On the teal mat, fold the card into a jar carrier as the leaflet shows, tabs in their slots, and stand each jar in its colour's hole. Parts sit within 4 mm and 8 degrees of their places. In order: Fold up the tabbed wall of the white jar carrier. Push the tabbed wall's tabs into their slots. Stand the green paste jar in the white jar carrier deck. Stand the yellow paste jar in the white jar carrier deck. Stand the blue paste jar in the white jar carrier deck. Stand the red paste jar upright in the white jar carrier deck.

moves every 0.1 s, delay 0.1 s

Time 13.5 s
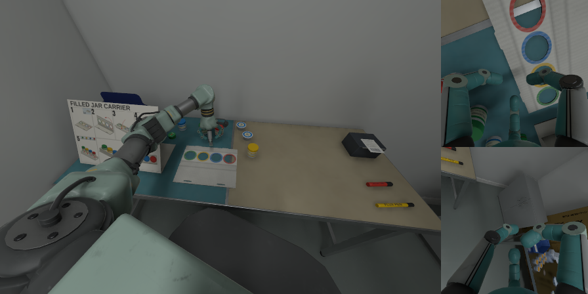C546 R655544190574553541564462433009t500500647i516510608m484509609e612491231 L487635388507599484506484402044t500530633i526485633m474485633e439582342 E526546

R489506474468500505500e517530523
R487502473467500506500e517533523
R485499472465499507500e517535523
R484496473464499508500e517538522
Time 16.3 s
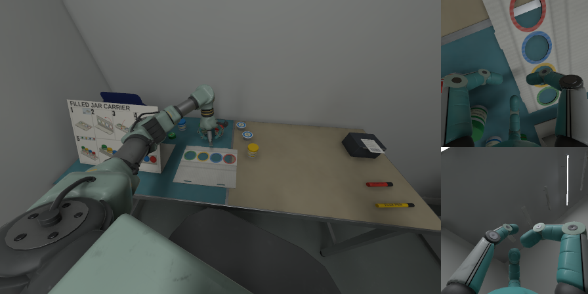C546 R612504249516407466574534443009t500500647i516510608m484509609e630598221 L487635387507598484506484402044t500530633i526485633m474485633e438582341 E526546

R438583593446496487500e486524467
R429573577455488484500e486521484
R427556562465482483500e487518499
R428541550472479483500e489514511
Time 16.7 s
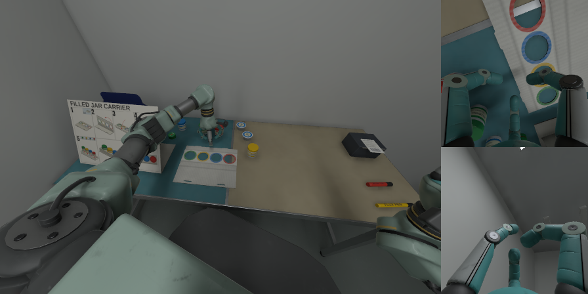C546 R590531283501404528579484440009t500500647i516510608m484509609e625608209 L487635387507599484506484402044t500530633i526485633m474485633e439582342 E526546

R430531543477477483500e490512519 L500499499
R431526537480476484500e490510525
R431523533481475485500e490508529
R432522528480476486500e490506531
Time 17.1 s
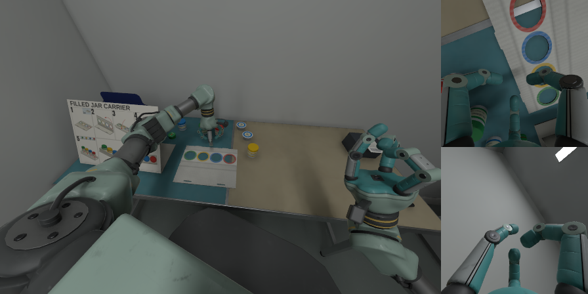C546 R565544298473417549585455471009t500500647i516510608m484509609e620614214 L487635387507598484506484402044t500530633i526485633m474485633e439582342 E526546

R433524525480477485500e490505532
R435526521480478485500e490504532
R437527518479479485500e489502533
R439528514479480485500e489500533
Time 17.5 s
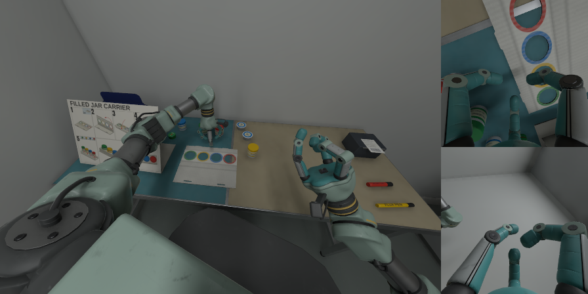C546 R540554307446437556579439507009t500500647i516510608m484509609e616617224 L487635387507598484506484402044t500530633i526485633m474485633e439582341 E526546

R442530510479481484500e489499533
R445532508479483484500e489498533
R449533505479485483500e489496533
R453534502480487483500
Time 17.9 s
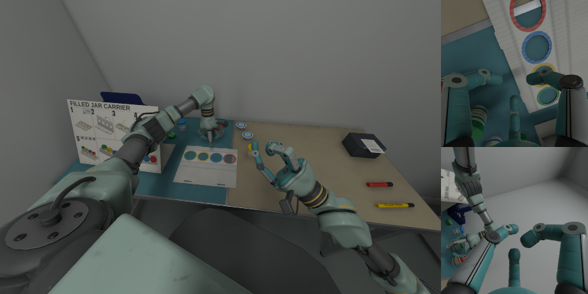C546 R519567311424463554561431539009t500500647i516510608m484509609e611619235 L487635387507598484506484402044t500530633i526485633m474485633e439582341 E526546

R457534500481489482500
R462535498481490482500e488494531
R466534497482492482500e487494530
R471534495483494482500e487494528
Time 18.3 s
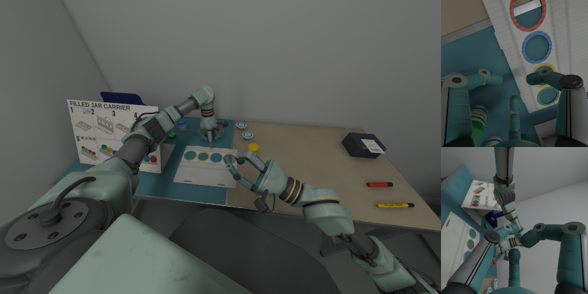C546 R504581312413493548540433562009t500500647i516510608m484509609e606618245 L487635387507598484506484402044t500530633i526485633m474485633e439582341 E526546

R475533495484495481500e486493527
R480531495486497481500e486492526
R483530495487498481500e486491526
R487528495489499481500e486491525
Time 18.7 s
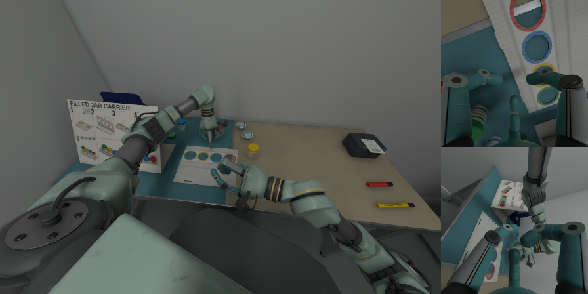C546 R496592310411518543524438575009t500500647i516510608m484509609e600617254 L487635387507598484506484402044t500530633i526485633m474485633e439582341 E526546

R491526496490500481500e486491523
R494523498491501482500e486491522
R496521498492503482500e486491521
R499519499494503483500e487491520
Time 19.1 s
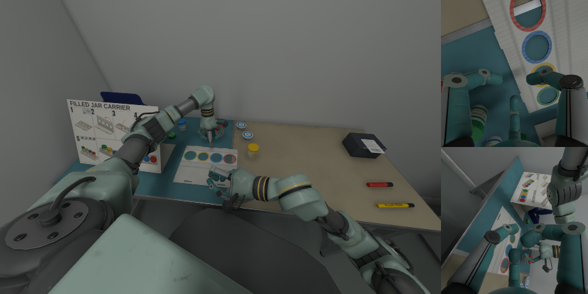C546 R492604309419545538509445583009t500500647i516510608m484509609e595615262 L487635387507598484506484402044t500530633i526485633m474485633e439582341 E526546

R501517500496504483500e487491519
R503514501497504484500e488491517
R503511502498505485500e487491516
R504509503499505486500e488491515
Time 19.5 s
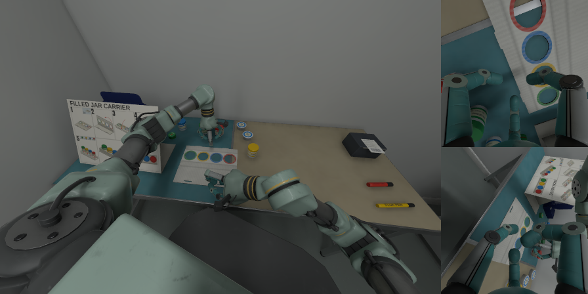C546 R493611310432562539502449586009t500500647i516510608m484509609e590612269 L487635387507598484506484402044t500530633i526485633m474485633e439582341 E526546

R505507503500505487500e488492514
R506505504500505487500e489492514
R506503504501505488500e489492513
R506502504502505489500e490492511
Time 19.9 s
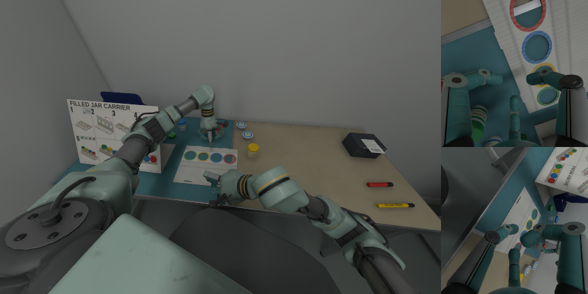C546 R495614311445572542499449586009t500500647i516510608m484509609e585609274 L487635387507598484506484402044t500530633i526485633m474485633e439582341 E526546

R505500504503504490500e490494510
R505498505503504491500e491494509
R505498504503504492500e491494508
R505497504503504493500e492494507
